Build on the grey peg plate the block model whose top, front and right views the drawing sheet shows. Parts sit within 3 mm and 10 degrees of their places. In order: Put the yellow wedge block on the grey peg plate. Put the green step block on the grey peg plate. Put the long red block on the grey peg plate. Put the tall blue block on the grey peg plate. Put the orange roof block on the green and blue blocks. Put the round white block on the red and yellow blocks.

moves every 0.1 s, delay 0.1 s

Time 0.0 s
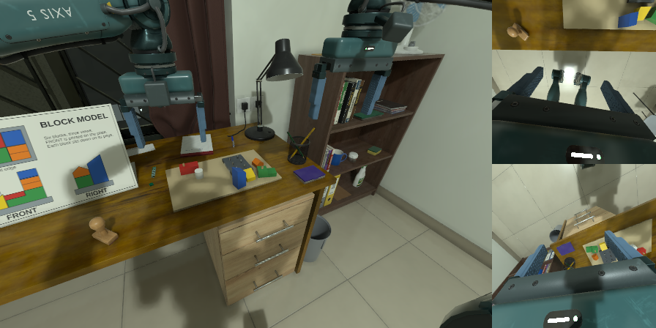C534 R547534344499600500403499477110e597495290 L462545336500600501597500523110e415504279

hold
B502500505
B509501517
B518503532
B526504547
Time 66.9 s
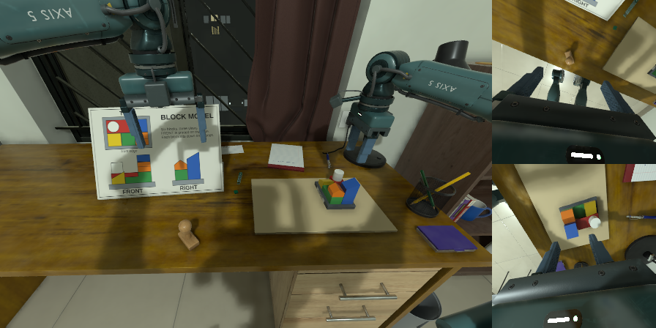C534 R574568362500600501501499600060e610525297 L462545336500600501597500523110e415504279

R500500499499500500540
R499501500500500500532
hold
hold
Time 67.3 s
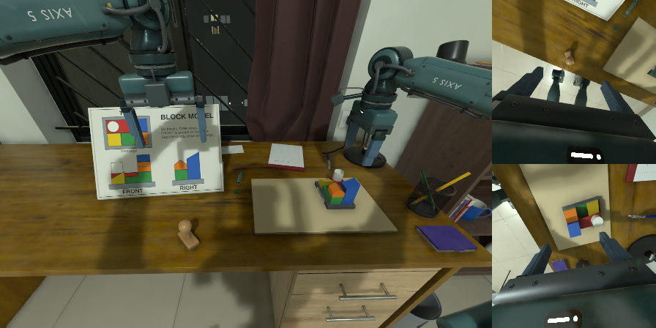C534 R574567361500600500501500600096e610525296 L462545336500600501597500523110e415504279

hold
hold
hold
hold
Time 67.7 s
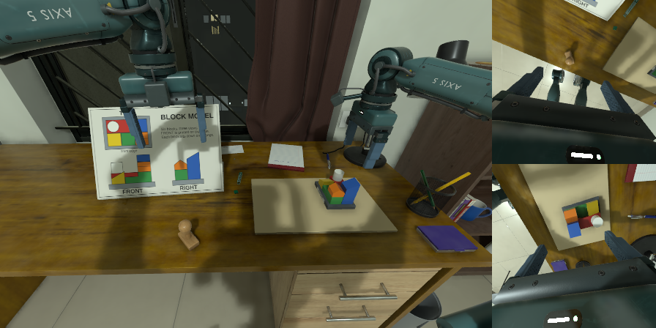C534 R574567361500600501501499600110e610525296 L462545336500600501597500523110e415504279

hold
hold
hold
hold
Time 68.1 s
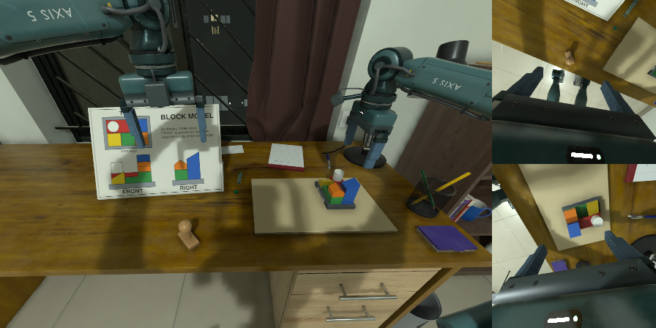C534 R574567361500600501501499600110e610525296 L462545336500600501597500523110e415504279

hold
hold
hold
hold
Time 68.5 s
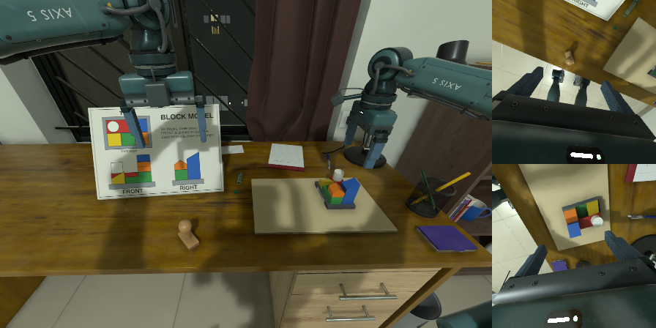C534 R574567361500600501501499600110e610525296 L462545336500600501597500523110e415504279

done
